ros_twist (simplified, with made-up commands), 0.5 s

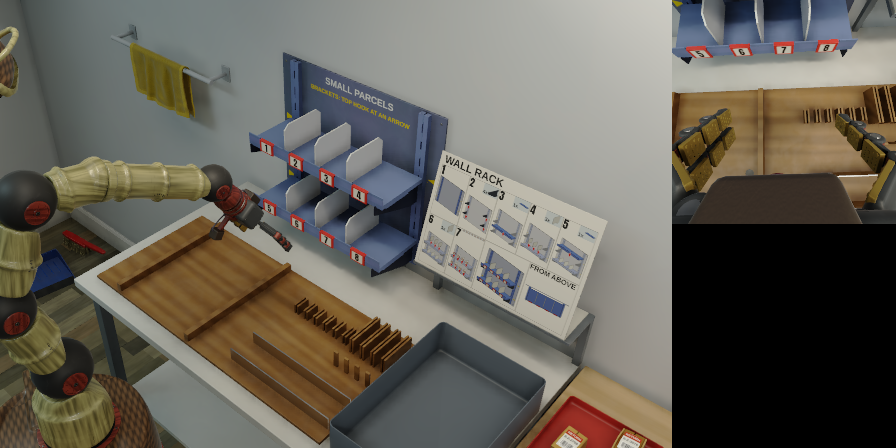R 564 188 246, 50 22 -84, 41 -91 0, 132. Camera 93 -1260 1425, 33 73 -60, 91 -41 1

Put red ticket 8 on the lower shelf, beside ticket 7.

twist: {linear: {x: -0.146, y: 0.027, z: 0.049}, angular: {x: 0.00, y: 0.00, z: 0.00}}
gripper: {position: 0.132}
